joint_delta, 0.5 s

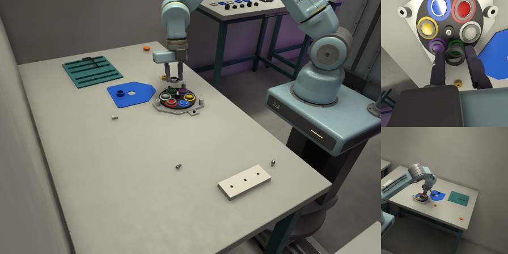R joints 63 44 44 105 -33 54 -105, 495 -222 81, 6 27 -96, 98 -21 0, 29. Torso joints 530. Base. Camera 924 502 543, -44 -65 -62, -85 52 6

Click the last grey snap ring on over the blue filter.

R441518505552473454497490 B500500500
